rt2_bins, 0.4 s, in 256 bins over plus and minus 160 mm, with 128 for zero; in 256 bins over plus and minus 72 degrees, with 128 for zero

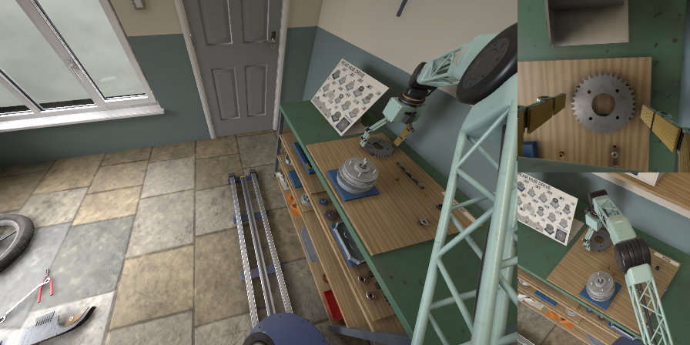R 951 459 37, 0 0 -100, 84 -55 0, 172. Camera 26 272 646, 38 52 -77, 81 -59 0

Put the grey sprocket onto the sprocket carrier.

0 128 128 122 128 128 128 5
